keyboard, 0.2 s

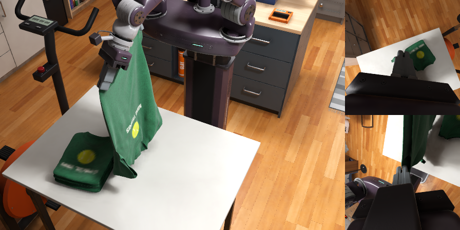R -128 693 1173, 36 86 -37, -93 38 -1, 2. L -213 695 856, -41 83 -37, -55 9 83, 3. Base. Camera 1984, -1 69 72, 100 1 0

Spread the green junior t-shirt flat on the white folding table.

R> a13 f12 s1 x2 L> a8 f13 s2 j1 x1
